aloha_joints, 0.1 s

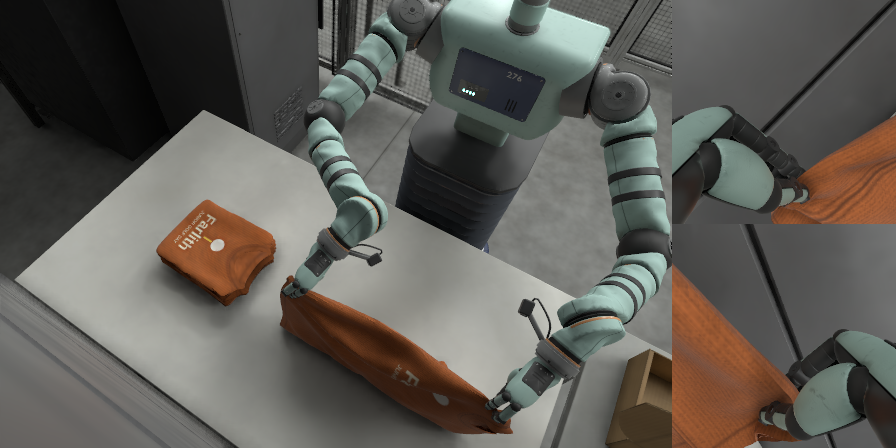R joints 72 25 -49 71 37 -98 76, 686 -135 226, 29 -41 -86, 95 -1 33, 0, tips 13 31 104, 18 40 105, 4 40 105. L joints 55 44 -21 77 66 -66 34, 686 263 252, 32 -16 -93, -93 15 -35, 0, tips 12 -30 105, 18 -41 105, 2 -44 107. Torso joints 292. Base. Camera 948 108 1028, -46 -27 -85, -52 85 2
[0.957, 0.776, -0.368, 1.353, 1.149, -1.143, 0.590, 0.00, 0.012, -0.030, 0.105, 0.018, -0.041, 0.105, 0.002, -0.044, 0.107, 1.251, 0.440, -0.857, 1.235, 0.649, -1.708, 1.322, 0.00, 0.013, 0.031, 0.104, 0.018, 0.040, 0.105, 0.004, 0.040, 0.105, 0.292, 0.000, 0.000, 0.000]

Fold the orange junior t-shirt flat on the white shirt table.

[1.007, 0.734, -0.390, 1.218, 1.172, -1.128, 0.520, 0.00, 0.018, -0.072, 0.080, 0.014, -0.015, 0.089, 0.005, -0.027, 0.096, 1.285, 0.401, -0.877, 1.092, 0.653, -1.605, 1.256, 0.01, 0.019, 0.069, 0.081, 0.013, 0.014, 0.088, 0.005, 0.027, 0.097, 0.292, 0.000, 0.000, 0.000]
